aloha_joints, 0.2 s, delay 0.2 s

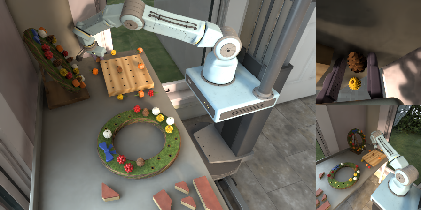R joints 19 69 -31 60 -3 69 72, 590 -402 17, -18 -20 -96, 74 -67 0, 37. Torso joints 511. Base. Camera 644 758 724, -25 -68 -69, -94 34 0
[0.340, 1.200, -0.541, 1.043, -0.056, 1.200, 1.264, 0.51, 0.511, 0.000, 0.000, 0.000]

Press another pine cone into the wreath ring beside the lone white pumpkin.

[0.339, 1.197, -0.541, 1.050, -0.055, 1.194, 1.264, 0.00, 0.511, 0.000, 0.000, 0.000]
